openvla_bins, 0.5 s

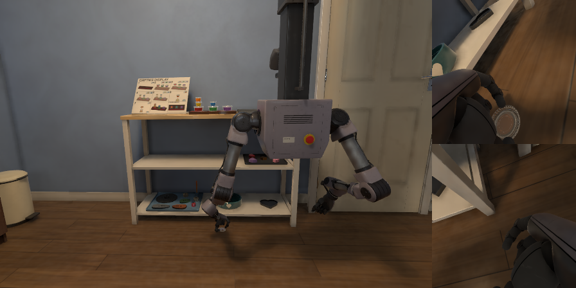R 596 413 1406, -79 62 -4, 36 51 78, 33, tips 15 13 111, 24 80 112, 5 44 74, -11 40 66, -27 37 60. L 39 564 1501, 1 98 20, -69 15 -70, 26, tips 15 -19 109, 23 -75 110, 5 -45 62, -12 -42 56, -28 -40 51. Base. Camera 913, -2 -98 -20

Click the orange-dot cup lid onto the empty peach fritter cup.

127 88 120 128 128 128 89 128 128 128 128 128 128 128 128 128 128 128 128 128 128 128 127 88 120 128 128 128 29 128 128 128 128 128 128 128 128 128 128 128 128 128 128 128 128 128 128
